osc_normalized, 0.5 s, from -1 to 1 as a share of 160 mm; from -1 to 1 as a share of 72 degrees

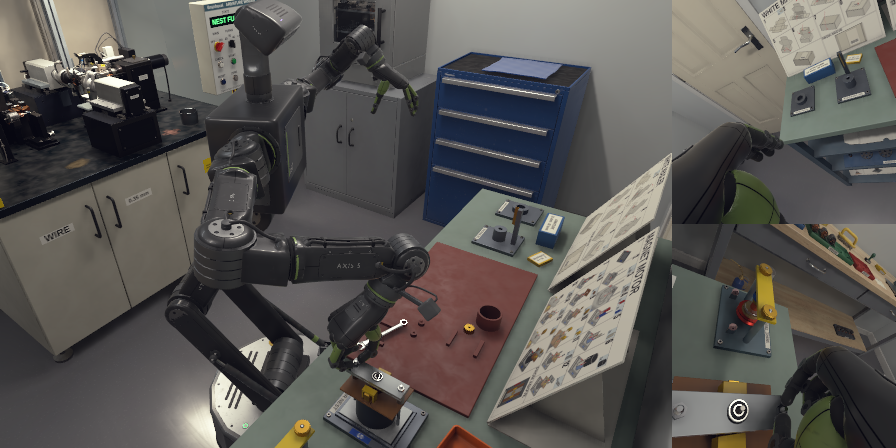R 312 -505 110, 1 0 -100, -83 -56 -1, 2, tips 17 33 106, 19 57 108, 6 45 62, -10 43 56, -22 42 51. L 333 302 306, 0 0 -100, -100 0 0, 96, tips 15 12 123, 21 -106 124, 4 -106 125, -13 -107 122, -28 -104 102. Base. Camera 376 -1083 775, -13 84 -53, 99 15 -1

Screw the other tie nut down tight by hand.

[0.000, -0.012, 0.002, -0.004, -0.002, 0.628, 0.87, 0.000, 0.000, 0.000, -0.005, 0.016, 0.000, 0.000, 0.000, 0.021, 0.002, -0.007, 0.012, -0.001, -0.004, 0.009, 0.001, 0.000, 0.000, 0.000, 0.000, 0.000, -1.00, 0.000, 0.000, 0.000, 0.000, 0.000, 0.000, 0.000, 0.000, 0.000, 0.000, 0.000, 0.000, 0.000, 0.000, 0.000, 0.000, 0.000, 0.000]
